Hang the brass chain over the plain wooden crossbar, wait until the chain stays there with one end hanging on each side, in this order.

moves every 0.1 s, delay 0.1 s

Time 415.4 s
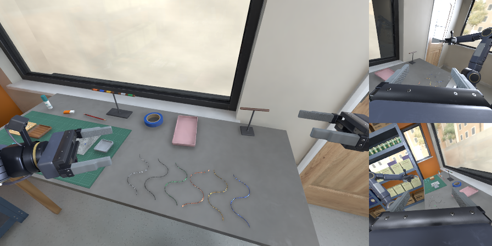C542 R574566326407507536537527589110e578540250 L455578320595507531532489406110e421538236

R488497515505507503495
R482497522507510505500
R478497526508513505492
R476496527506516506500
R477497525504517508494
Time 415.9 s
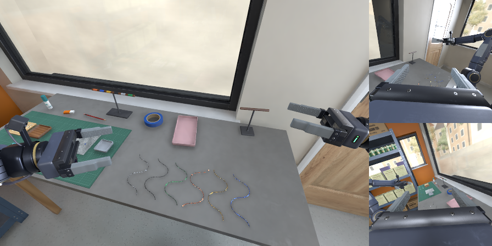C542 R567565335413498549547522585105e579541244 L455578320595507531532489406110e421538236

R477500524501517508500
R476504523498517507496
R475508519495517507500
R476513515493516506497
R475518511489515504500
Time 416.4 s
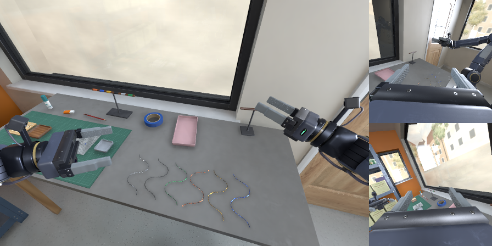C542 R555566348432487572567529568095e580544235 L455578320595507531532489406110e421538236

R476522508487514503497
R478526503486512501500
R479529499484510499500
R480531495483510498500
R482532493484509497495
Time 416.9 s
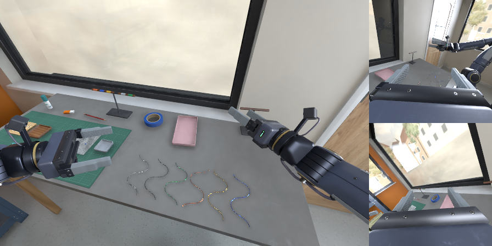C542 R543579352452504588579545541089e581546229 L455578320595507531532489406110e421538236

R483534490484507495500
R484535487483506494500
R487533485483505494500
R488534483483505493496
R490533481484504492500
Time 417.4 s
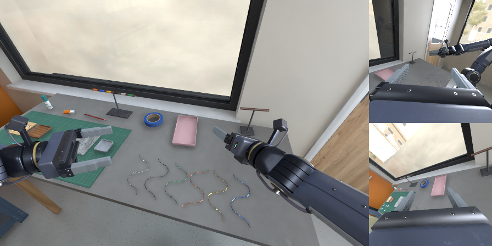C542 R534596346466535587587546516084e578545227 L455578320595507531532489406110e421538236

R492532480484504491500
R493529480484503490500e500497507
R496527480485503490496e499496510
R497527478485503490500
R499525476485503489500
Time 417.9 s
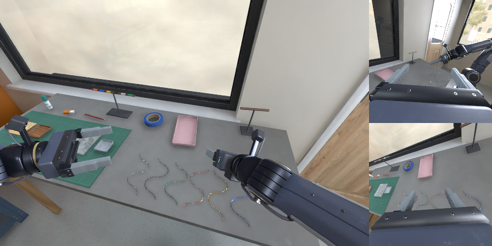C542 R530613336480563575594533497076e577544230 L455578320595507531532489406110e421538236

R500525474485503488500
R501525473485502488497
R503525473486502489500
R503523474487502490500
R503518479490501492500
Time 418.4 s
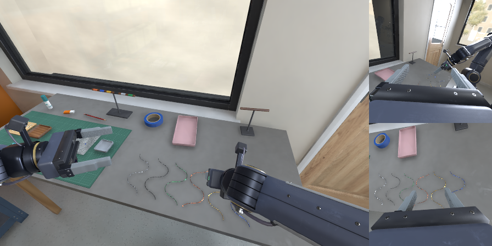C542 R530626323499583556598511486073e578542239 L455578320595507531532489406110e421538236

R502511486493500494500
R501505493
hold
hold
hold
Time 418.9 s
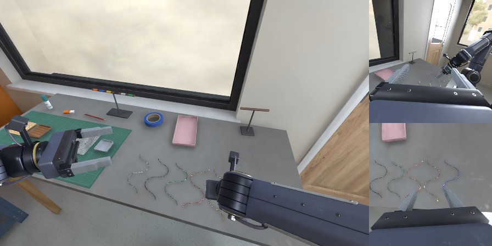C542 R531632316507588547599500485073e578540245 L455578320595507531532489406110e421538236

R504507505496501501486
R509516511492502501473
R513524518488502502500
R516528522485502503465
R518532524483502503500
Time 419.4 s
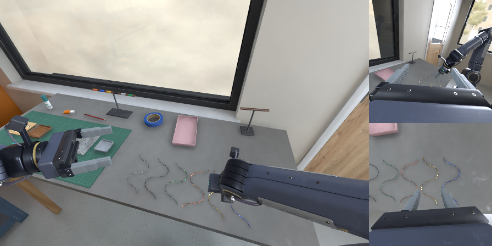C542 R535640322506594534598500483046e577539254 L455578320595507531532489406110e422538236

R519532524483502503480
R517529521485502503500
R514524518486502503500
R509517512490501502500
R505511507495501501500
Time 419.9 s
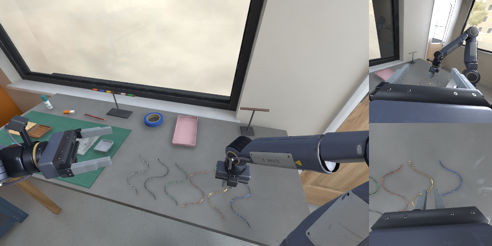C542 R543655333501600505598500479019e578543282 L455578320595507531532489406110e421538236

R503510503498501500500
R503513502498500500500
R502514502
R501512501499500500500
R499507500
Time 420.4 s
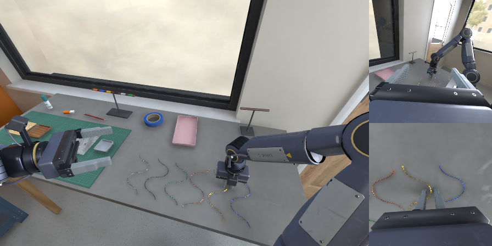C542 R545662335500600500598500479019e579548291 L455578320595507531532489406110e421538236

hold
R500501499
hold
hold
R500500499
R500499499500500500497
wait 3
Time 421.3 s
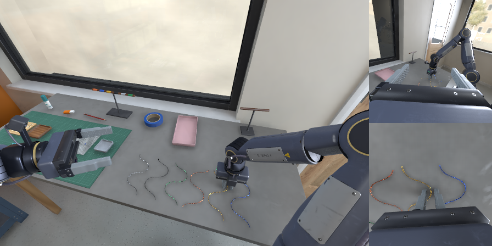C542 R545663335500600500598500478019e579548292 L455578320595507531532489406110e421538236

R500499499500500500497
hold
R500499500500500500497
hold
R500500499500500500497
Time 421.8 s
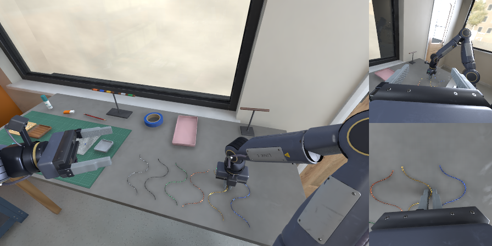C542 R545663335500600500598500478009e579548292 L455578320595507531532489406110e421538236

hold
R500498499501500500500
R499490500502500500500
R498481501504500499500
R498470502507500499500
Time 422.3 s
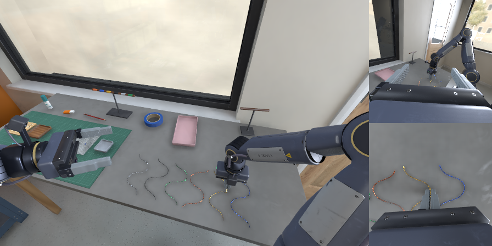C542 R545660335501600502598500478003e579547291 L455578320595507531532489406110e421538236

R497462504508499499500
R498456506508499498500
R499454510508500498500
R504454516509500498500
R508458523509499498500
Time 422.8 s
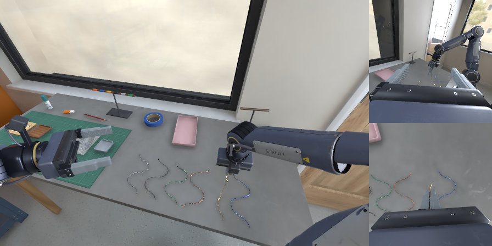C542 R544639340504599516598500479003e577541274 L455578320595507531532489406110e421538236

R514463531510499498500
R518468538512499498500
R521474541511500498500
R523476542509500498500
R524477544508500498500
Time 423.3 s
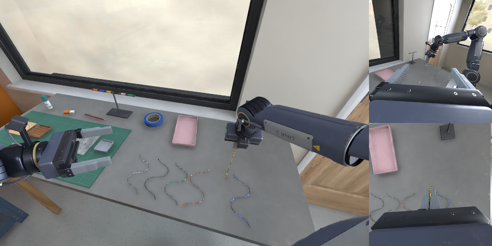C542 R553621359507594535598500480003e577540269 L455578320595507531532489406110e421538236

R523477542508499499500
R523477542508499499500
R524476543508500498500
R523476544508500498500
R523476543508500499500
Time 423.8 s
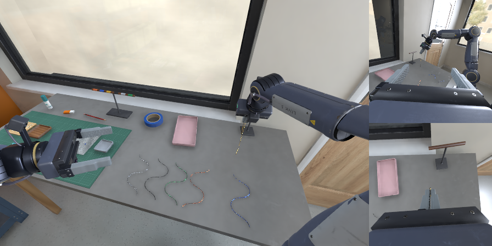C542 R565609382509588547598500481003e578543278 L455578320595507531532489406110e421538236

R523477542508500499500
R522478540508499498500
R518481534507499498500
R515483529506500499500
R511487520504500499500
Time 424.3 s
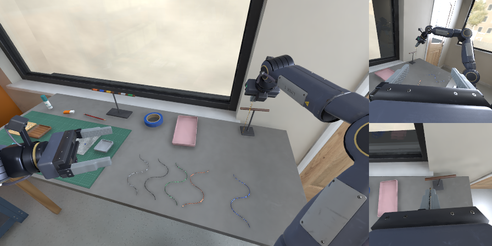C542 R576598403511581557598500482003e580548290 L455578320595507531532489406110e421538235

R508491514503500499500
R503495506502500500500
hold
hold
R500499499
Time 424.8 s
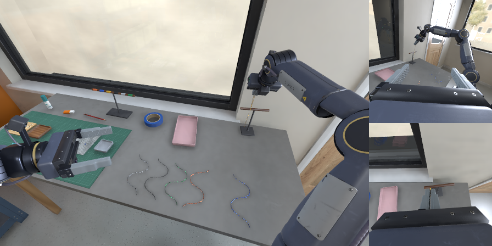C542 R579595408511579560598500482003e580550294 L455578320595507531532489406110e421538235

hold
hold
hold
hold
hold
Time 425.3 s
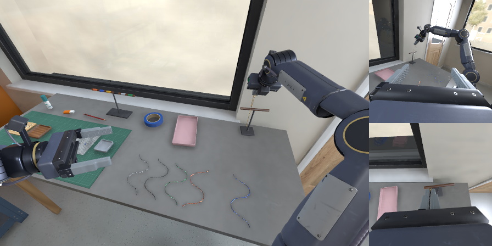C542 R579595408511579560598500482003e580550295 L455578320595507531532489406110e421538235

hold
hold
hold
hold
hold
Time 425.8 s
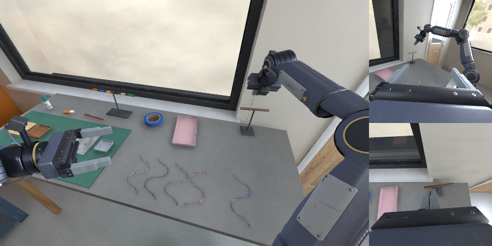C542 R579595408511579560598500482003e580550295 L455578320595507531532489406110e421538236

hold
hold
hold
hold
hold
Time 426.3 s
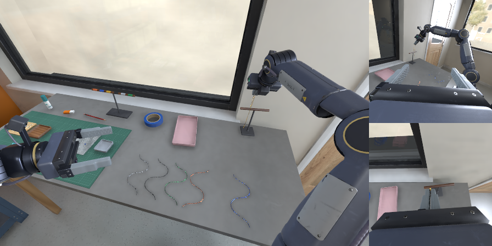C542 R579595408511579560598500482003e580550294 L455578320595507531532489406110e421538235

hold
hold
hold
hold
hold
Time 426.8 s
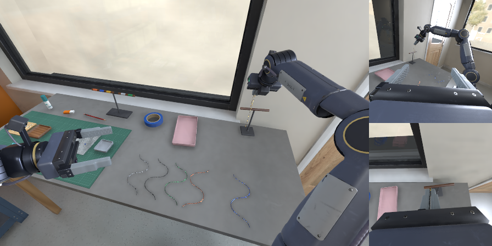C542 R579595408511579560598500482003e580550295 L455578320595507531532489406110e421538235

hold
hold
hold
hold
hold
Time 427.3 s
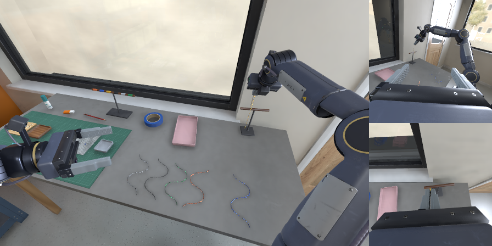C542 R579595408511579560598500482003e580550295 L455578320595507531532489406110e421538235

hold
hold
hold
hold
hold
